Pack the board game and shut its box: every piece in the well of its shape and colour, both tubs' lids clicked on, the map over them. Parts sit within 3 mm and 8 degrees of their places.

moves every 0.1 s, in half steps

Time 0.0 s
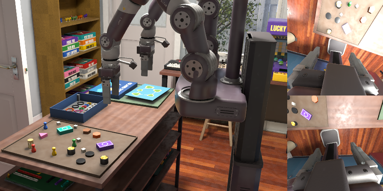C520 R504602616499600500522500597094e549492612 L470613557501600500523500597094e509503537

R502498499 L502498499
B500499502
B499498507
B498496515
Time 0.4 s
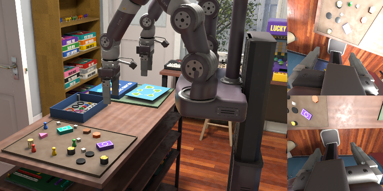C520 R504602615499600500521500598094e549492612 L470613556501600500522500598094e510503537

B497493523
B497491531
B496489539
B496487546
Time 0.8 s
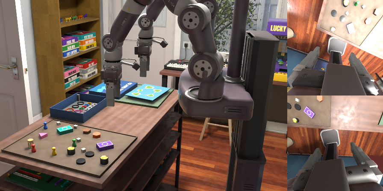C520 R501602612499600500512500599094e547492612 L474613550501600500512500599094e514503535

B495485552
B495483558
B494481564
B493479569
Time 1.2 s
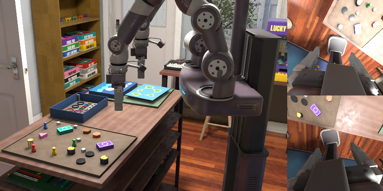C520 R497602606499600500494500600094e542492614 L480613539501600500495500600094e522503532

B493478574
B493477578
B493477581
B492476584
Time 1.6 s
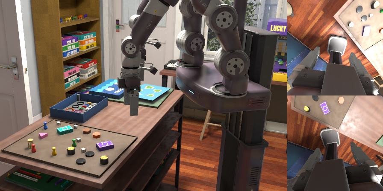C520 R493602596499600500472500596094e535492614 L492613528501600500472500596094e534503530

B492475586
B492474587
B492474588
B492474588
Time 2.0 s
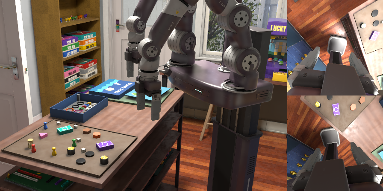C520 R492602585499600500449500586094e528492613 L508613519501600500449500586094e548503531

B493474587
B493475585
B493476583
B492477579
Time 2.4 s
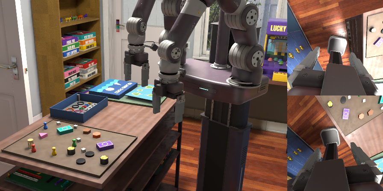C520 R493602574500600500429500571094e521492610 L525613514500600501430500571094e561503536

B493478576
B493479572
B494480567
B494482561
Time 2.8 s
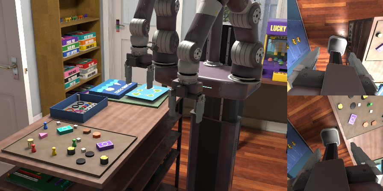C520 R496602566500600499417500555094e517492607 L540613513500600501417500556094e571503542

B495484555
B495486549
B496488542
B497490535
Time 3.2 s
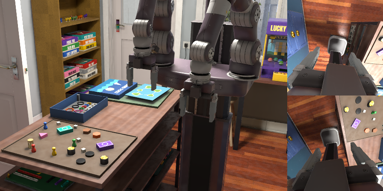C520 R499602560500600499410500543094e514492603 L549613514500600501410500544094e577503548

B497492527
B498494520
B499497512
hold
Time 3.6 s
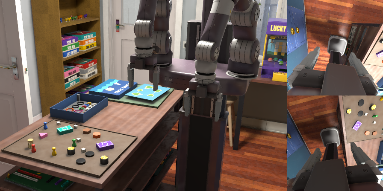C520 R500602559500600499408500539094e513492602 L553613515500600501408500539094e579503550

hold
hold
hold
hold
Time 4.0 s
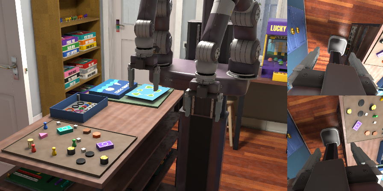C520 R501602558500600499408500539094e513492602 L553613515500600501408500539094e579503550

hold
R501504502e500506500 L501504502e500506500
R501518502e500520500 L501518502e500520500
R501536502e500536500 L501536502e500536500
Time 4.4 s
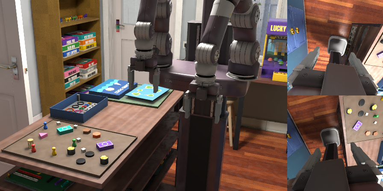C520 R501605558500600499408500539094e513493602 L553616515500600501408500539094e579505550

R501548502e499546496 L501548502e499546498
R503554501e499548492 L503554501e496550495
R503548501e499546496 L503548501e499546496
R501544502e500544500 L501544504e500544500
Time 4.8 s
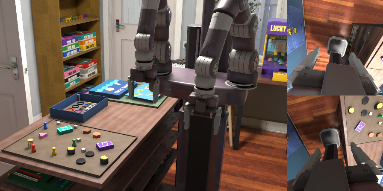C520 R501616558500600499408500539094e512503600 L553627515500600501408500539094e579514549

R501538504e501542504 L501538504e501542504
R501530504e502540510 L501528502e505538507
Re502524510 L501514502e504522505
hold
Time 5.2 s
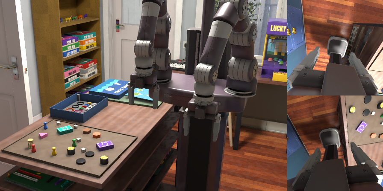C520 R501621558500600499408500539094e513511602 L553632515500600501408500539094e579522550

hold
hold
hold
R483508507500492500460
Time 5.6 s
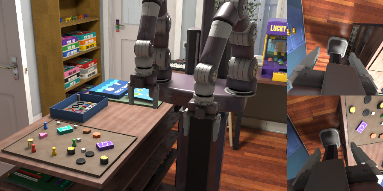C520 R500621558500600499408500538092e513511602 L553632515500600501408500539094e579522550

R463520510500482500460
R439530516500472500460 L501498502
R425538517500466500478
R418542520500462500500
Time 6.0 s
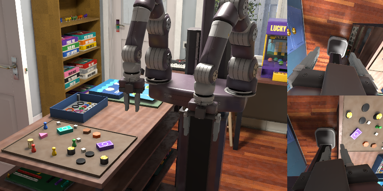C520 R487628561501600500402501519032e506513597 L553632515500600501408500539094e579522550

R416542521498460501500
R416542521499460503500
R416542521499460503500
R416542521501460502500
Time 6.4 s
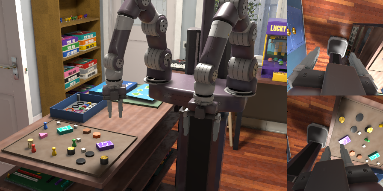C520 R469637565501600499401501490032e494519592 L553632515500600501408500539094e579522550

R416542521501462502500
R413542520499462503500
R415542519499460503500
R416546521499460503500
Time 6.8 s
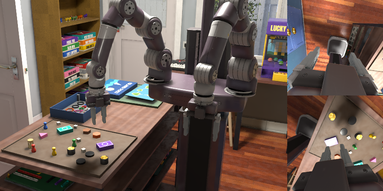C520 R452646569501600499407501463032e480527590 L553632515500600501408500539094e579522550

R416550521499462503500
R418558520501462502500
R423564518501464504500
R445564513500474504500
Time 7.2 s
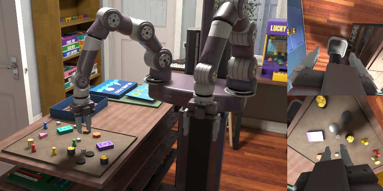C520 R435659572501600500419501441032e466539589 L553632515500600501408500539094e579522550

R469554508499484503500
R489532504
hold
hold
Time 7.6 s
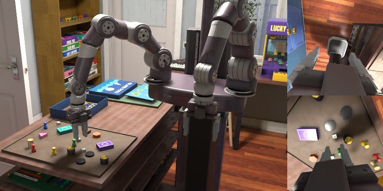C520 R432665573501600500422500437032e461546589 L553632515500600501408500539094e579521550

hold
hold
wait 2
R503496501
hold
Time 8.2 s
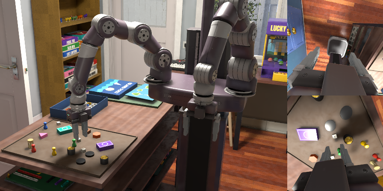C520 R432665573500600500422500437032e461546589 L553632515500600501408500539094e579522550

R503496501
hold
hold
R516502481501492502500
R527510465501484502500
